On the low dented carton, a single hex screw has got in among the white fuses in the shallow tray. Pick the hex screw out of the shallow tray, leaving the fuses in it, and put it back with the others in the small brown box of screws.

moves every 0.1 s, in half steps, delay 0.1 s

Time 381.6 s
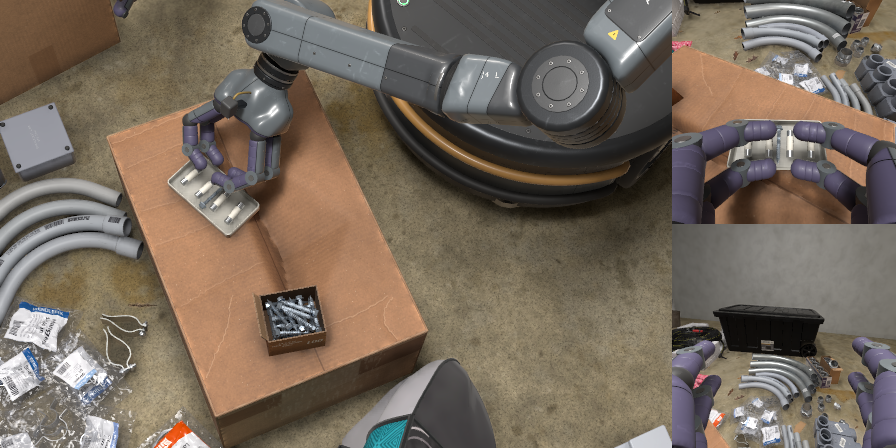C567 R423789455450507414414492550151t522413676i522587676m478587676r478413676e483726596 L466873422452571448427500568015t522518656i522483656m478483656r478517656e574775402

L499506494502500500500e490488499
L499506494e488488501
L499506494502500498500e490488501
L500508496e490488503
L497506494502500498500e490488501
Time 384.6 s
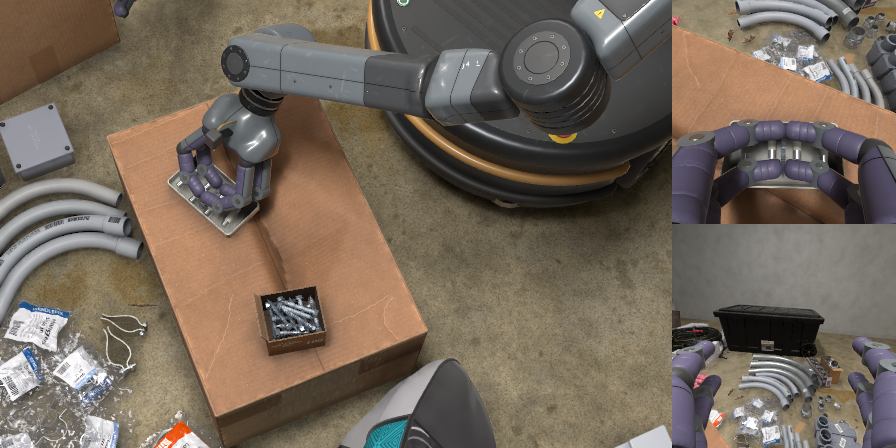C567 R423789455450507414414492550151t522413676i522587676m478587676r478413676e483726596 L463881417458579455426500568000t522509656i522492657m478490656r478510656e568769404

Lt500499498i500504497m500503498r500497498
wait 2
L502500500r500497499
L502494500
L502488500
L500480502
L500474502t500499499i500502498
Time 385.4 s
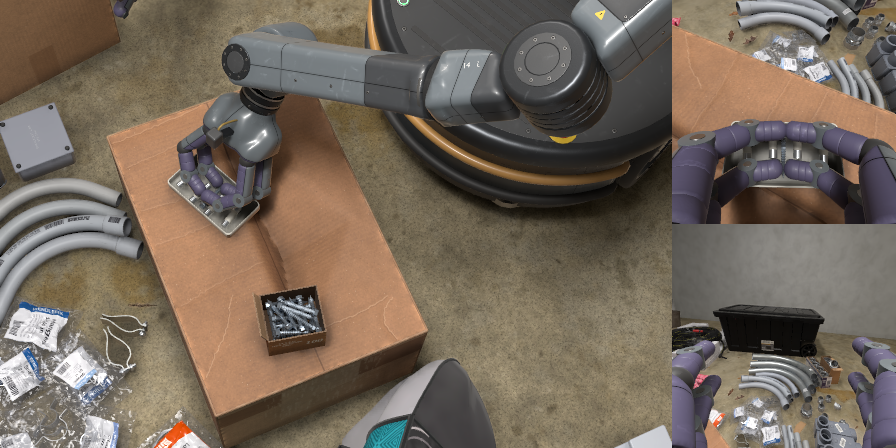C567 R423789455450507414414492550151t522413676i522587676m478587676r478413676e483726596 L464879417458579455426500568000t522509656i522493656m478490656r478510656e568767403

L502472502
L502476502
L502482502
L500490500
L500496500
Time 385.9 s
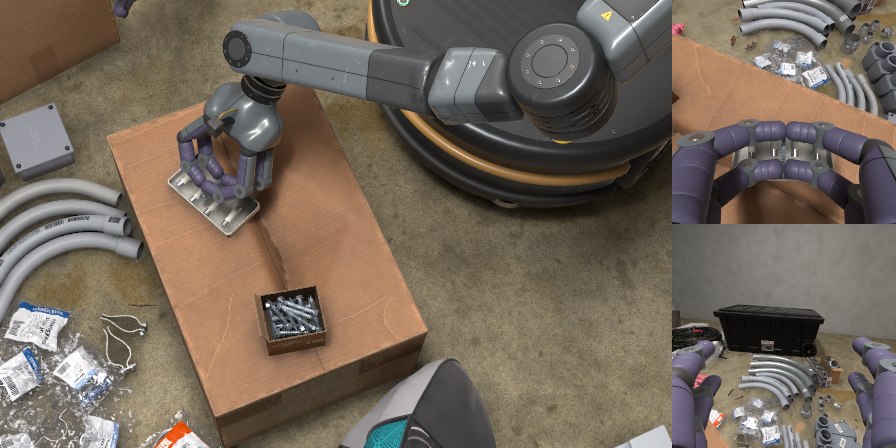C567 R423789455450507414414492550151t522413676i522587676m478587676r478413676e483726596 L464873418458579455426500568000t522509655i522493655m478490656r478510656e569764400

hold
hold
hold
L502486498500504500500i500502499
L505470493498508502500
L508456483496512504500
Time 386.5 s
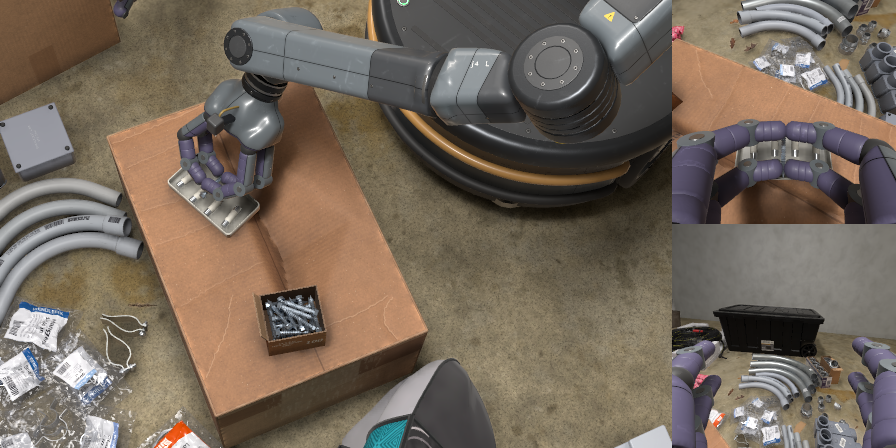C567 R423789455450507414414492550151t522413676i522587676m478587676r478413676e483726596 L465869417456578455428500570000t522509655i522493656m478490656r478510656e570762397

L513448474496516504500t500500499
L523444457495518507500
L532444444495522509500
L538450433495522509500t500499500
L542460427495522507500
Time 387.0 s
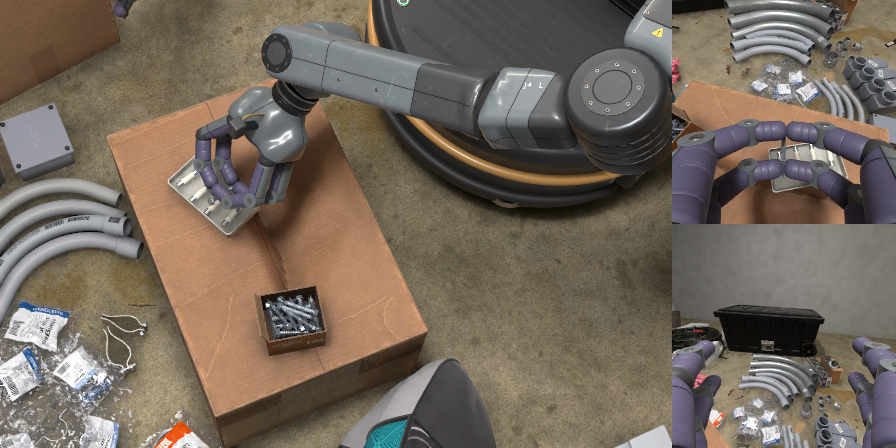C567 R423789455450507414414492550151t522413676i522587676m478587676r478413676e483726596 L470856407444573461441499581000t522510655i522493655m478490656r478510656e580752384

L543472422496522504500i500502499e579454449
L543480420498520504500e577456457
L545488418498518502500e574462465
L545496418498518500500e571466472
L545504416500520500500e564468478
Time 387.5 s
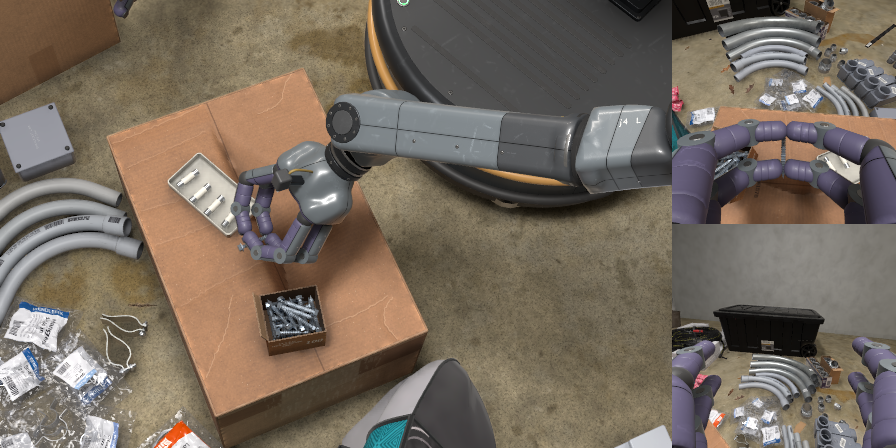C567 R423789455450507414414492550151t522413676i522587676m478587676r478413676e483726596 L484849383434570471460500592000t522510655i522493655m478490656r478510656e605738369

L545512420502520498500t500498500i500503499e560476483
L538518429502516496500e551494488
L532522444500514496500e536508494
L523522459500512498500t500498499e522510497
L515516472500508500500e514508498
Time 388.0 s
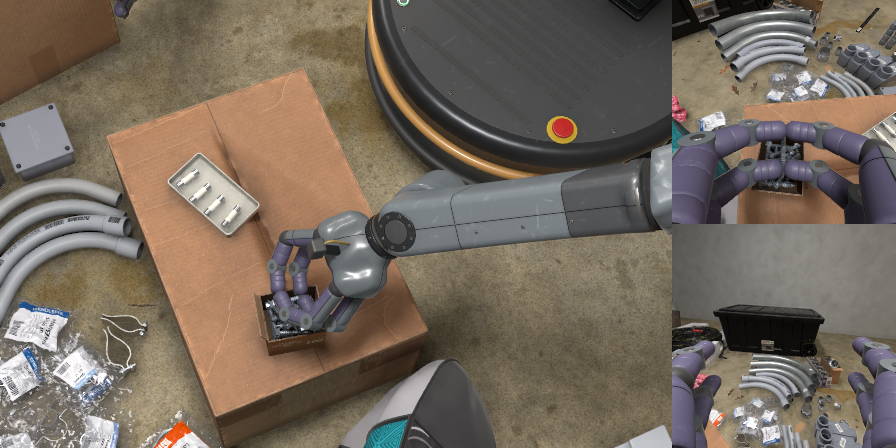C567 R423789455450507414414492550151t522413676i522587676m478587676r478413676e483726596 L493854366433571481474500596000t522509656i522493656m478490656r478510656e616737367

L506510485500504500500t500499499e506506499
hold
Li500502499
Li500502498
hold
L500502502
L500510502i500502499
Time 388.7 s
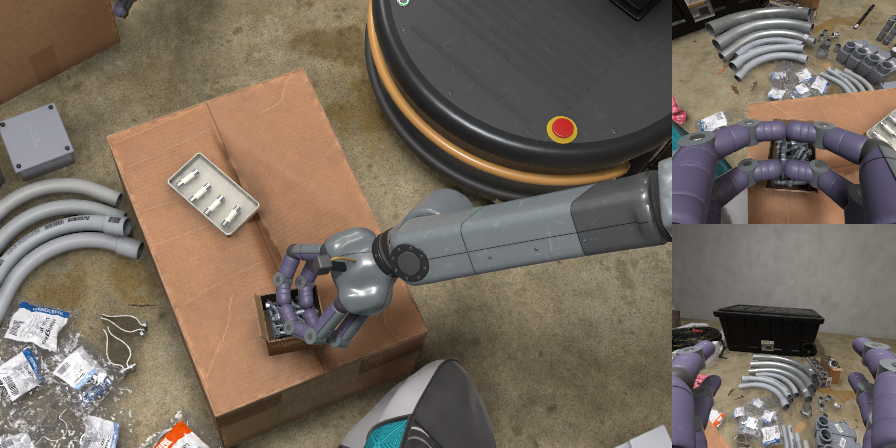C567 R423789455450507414414492550151t522413676i522587676m478587676r478413676e483726596 L494855364432571483476500597000t522509656i522493655m478490656r478510656e618738367

L500522502
L498530500
L496530500
L498526500
L498520502
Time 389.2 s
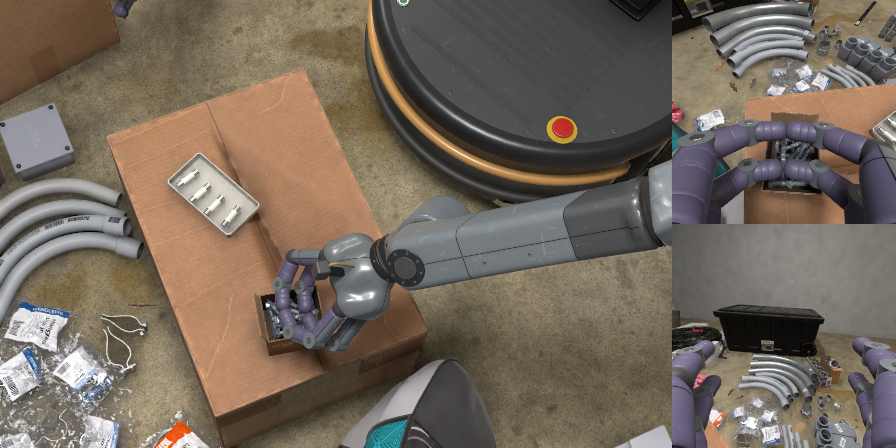C567 R423789455450507414414492550151t522413676i522587676m478587676r478413676e483726596 L494862364432571484476500597000t522509656i522493656m478490656r478510656e617744367

L498510500500500500500
L500506500
hold
hold
hold
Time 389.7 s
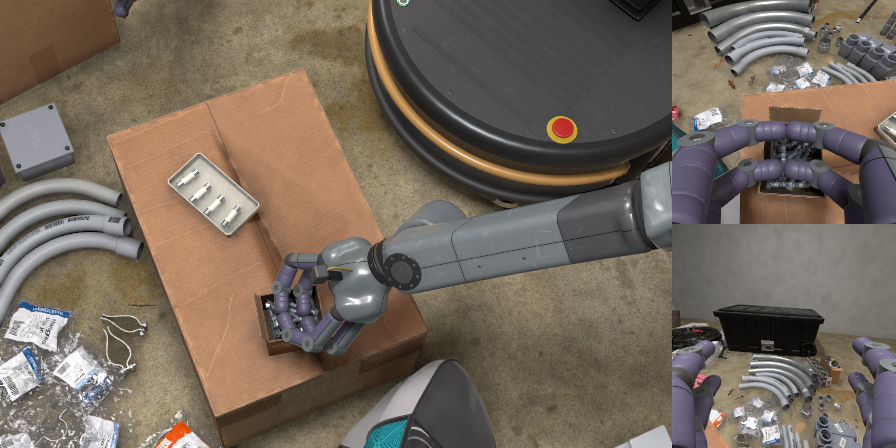C567 R423789455450507414414492550151t522413676i522587676m478587676r478413676e483726596 L493865364432572484476500597000t522509656i522493656m478490656r478510656e616745368

Lt500500499i500501499m500502499r500498499
Lt500504500i500495500m500498500r500503500
L500498500t500508501i500489500m500493500r500507500
L500494500t500509500i500488500m500492500r500509500
L500488500t500506500
L502482500t500502500i500497500r500503500
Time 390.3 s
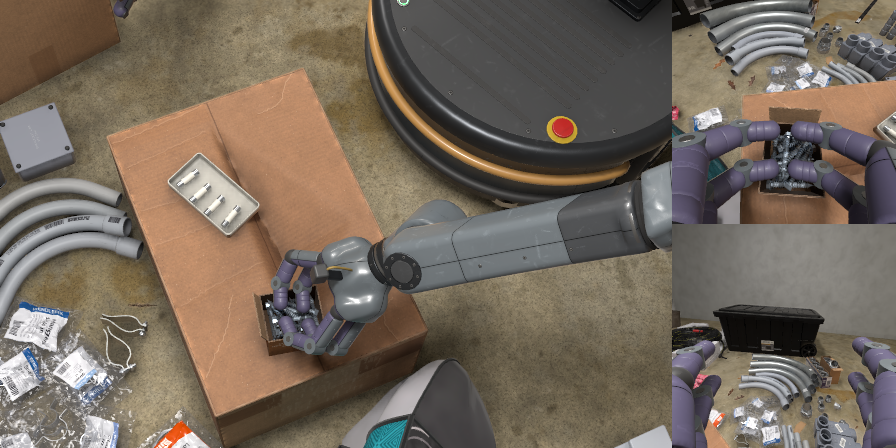C567 R423789455450507414414492550151t522413676i522587676m478587676r478413676e483726596 L493864364432572484476500597016t522518656i522483655m478484656r478517656e616744368

L504466502
L506448501t500499500
L517436504e527452493
L529434507e539450493
L535440510500500502500e548458494
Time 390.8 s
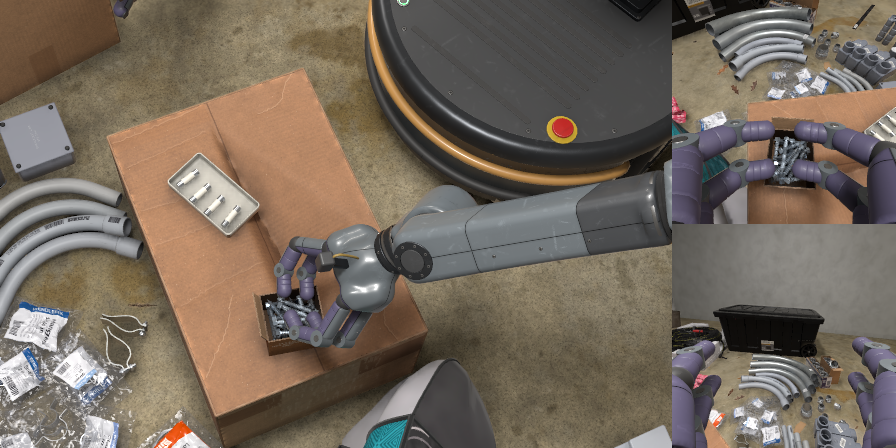C567 R423789455450507414414492550151t522413676i522587676m478587676r478413676e483726596 L496851365432571483476500597018t522518656i522481655m478482656r478518656e624734366

L535450510e554476498
L527464507e548490500
L519478504e532498500
L510490503e518502500
hold
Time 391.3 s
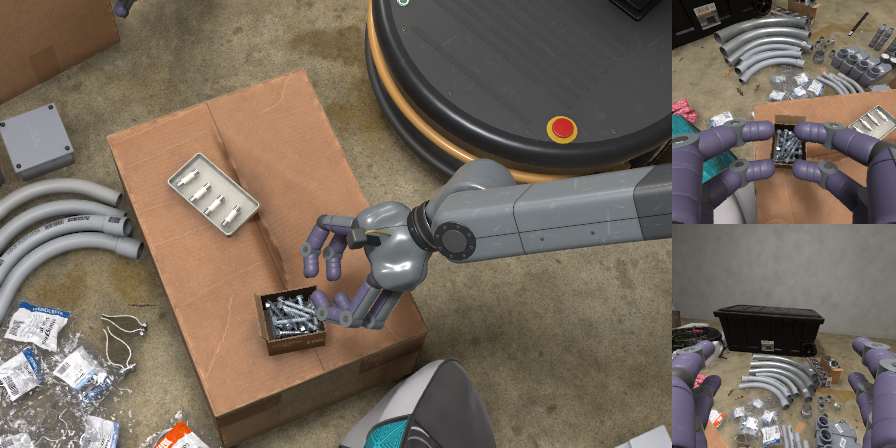C567 R423789455450507414414492550151t522413676i522587676m478587676r478413676e483726596 L504840367431571483476500597018t522518656i522481655m478482656r478518656e634731366

hold
hold
hold
hold
hold
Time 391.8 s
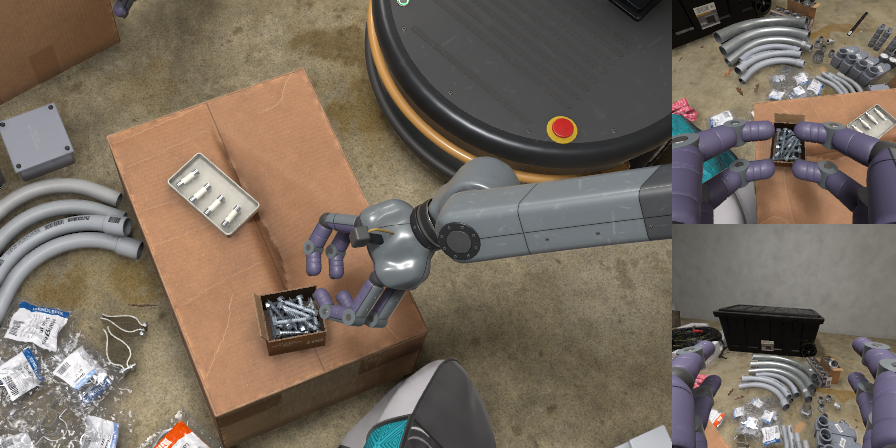C567 R423789455450507414414492550151t522413676i522587676m478587676r478413676e483726596 L504840367431571483476500597018t522518656i522481655m478482656r478518656e635731366

hold
hold
hold
hold
hold
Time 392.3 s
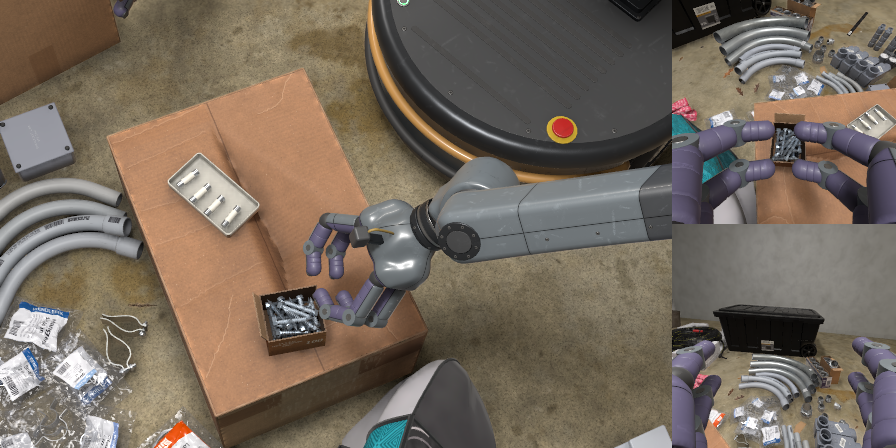C567 R423789455450507414414492550151t522413676i522587676m478587676r478413676e483726596 L504840367431571483476500597018t522518656i522481655m478482656r478518656e635731366

done
